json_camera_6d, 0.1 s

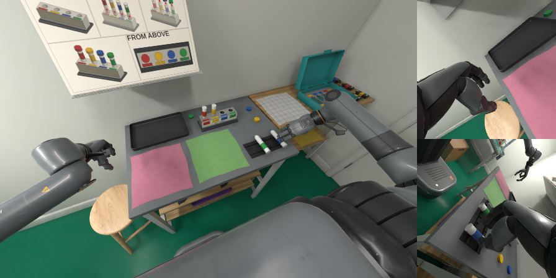R 376 -10 701, -13 32 94, -93 28 -23, 32, tips 17 23 123, 26 71 124, 6 71 124, -13 40 66. L -384 82 563, 0 63 78, 38 72 -58, 48, tips 17 -15 124, 26 -79 125, 6 -79 124, -13 -40 67. Base. Head -22 51. Camera 1411, 0 -63 -78
{"right": {"position": [0.376, -0.010, 0.701], "rotation": [0.335, 0.904, -0.265, -0.933, 0.279, -0.226], "gripper": 0.032, "thumb": [0.017, 0.023, 0.123], "index": [0.026, 0.071, 0.124], "middle": [0.006, 0.071, 0.124], "ring": [-0.013, 0.040, 0.066]}, "left": {"position": [-0.384, 0.082, 0.563], "rotation": [0.924, -0.297, 0.241, 0.382, 0.717, -0.583], "gripper": 0.048, "thumb": [0.017, -0.015, 0.124], "index": [0.026, -0.079, 0.125], "middle": [0.006, -0.079, 0.124], "ring": [-0.013, -0.040, 0.067]}, "base": [0.000, 0.000, 0.000], "head": [-0.384, 0.892]}

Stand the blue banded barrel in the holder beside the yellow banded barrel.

{"right": {"position": [0.376, -0.008, 0.702], "rotation": [0.334, 0.904, -0.267, -0.934, 0.279, -0.225], "gripper": 0.032, "thumb": [0.017, 0.023, 0.123], "index": [0.025, 0.071, 0.124], "middle": [0.006, 0.071, 0.124], "ring": [-0.013, 0.040, 0.066]}, "left": {"position": [-0.384, 0.082, 0.563], "rotation": [0.924, -0.297, 0.240, 0.382, 0.717, -0.583], "gripper": 0.048, "thumb": [0.017, -0.014, 0.123], "index": [0.026, -0.079, 0.125], "middle": [0.006, -0.078, 0.124], "ring": [-0.013, -0.040, 0.067]}, "base": [0.000, 0.000, 0.000], "head": [-0.384, 0.892]}
